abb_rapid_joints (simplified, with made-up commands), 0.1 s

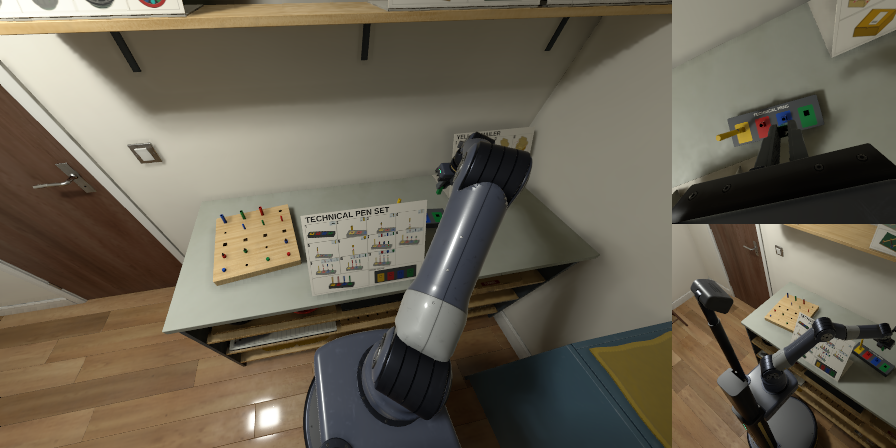R joints 37 56 48 12 58 -37, 619 -376 1037, 35 -4 -94, -10 -100 0, 14. Torso joints 576. Base. Head -9 49. Camera 18 140 1598, 64 -11 -76, -16 -99 0
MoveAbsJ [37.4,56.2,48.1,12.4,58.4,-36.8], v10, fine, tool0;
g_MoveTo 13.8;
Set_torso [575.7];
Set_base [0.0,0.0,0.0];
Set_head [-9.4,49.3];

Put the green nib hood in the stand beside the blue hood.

MoveAbsJ [39.7,61.5,43.4,13.4,57.8,-39.0], v300, fine, tool0;
g_MoveTo 0.0;
